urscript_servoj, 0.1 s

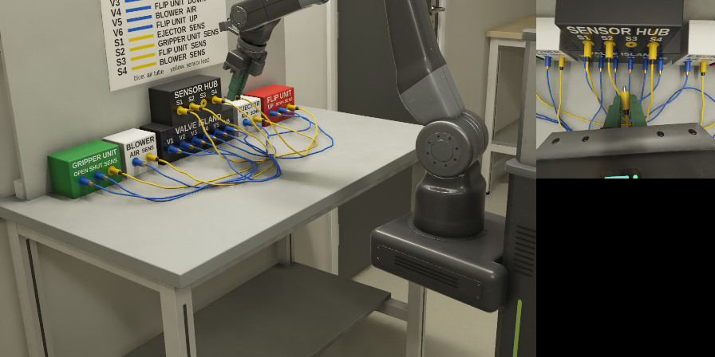R joints -15 29 81 0 46 -1, 631 90 163, 39 11 -91, 27 -96 0, 12. Torso joints 406. Base. Camera -733 1213 589, 70 -63 -35, -68 -73 -4
servoj([-0.2669, 0.4980, 1.4198, 0.0076, 0.8048, -0.0095])
rq_move(226)
set_torso([0.406])
set_base([0.000, 0.000, 0.0000])

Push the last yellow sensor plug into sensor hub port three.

servoj([-0.2702, 0.6003, 1.3459, -0.0594, 0.7802, 0.1447])
rq_move(254)
set_base([0.000, 0.000, 0.0004])
